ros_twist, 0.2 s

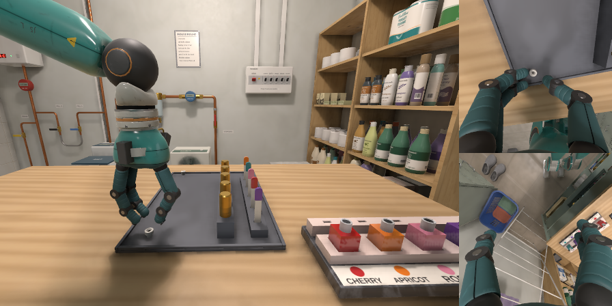R 329 -270 377, 0 0 -100, 0 100 0, 126, tips 0 -75 146, 12 74 147, -12 74 147. L 286 378 53, 0 0 -100, 52 -85 0, 22, tips 0 20 146, 12 -19 147, -12 -20 147. Base. Head 45 14. Camera 174 66 237, 68 69 -25, 71 -70 0

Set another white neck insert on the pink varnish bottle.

right_twist: {linear: {x: 0.000, y: 0.000, z: 0.000}, angular: {x: 0.00, y: 0.00, z: 0.00}}
right_gripper: {position: 0.126}
right_thumb: {thumb_x: 0.000, thumb_y: 0.000, thumb_z: 0.000}
right_index: {index_x: 0.000, index_y: 0.000, index_z: 0.000}
right_middle: {middle_x: 0.000, middle_y: 0.000, middle_z: 0.000}
left_twist: {linear: {x: -0.006, y: 0.001, z: -0.076}, angular: {x: 0.03, y: -0.03, z: 0.00}}
left_gripper: {position: 0.022}
left_thumb: {thumb_x: 0.000, thumb_y: 0.000, thumb_z: 0.000}
left_index: {index_x: 0.000, index_y: 0.000, index_z: 0.000}
left_middle: {middle_x: 0.000, middle_y: 0.000, middle_z: 0.000}
cmd_vel: {linear: {x: 0.000, y: 0.000}, angular: {z: 0.00}}
head: {pan: 0.00, tilt: 0.00}
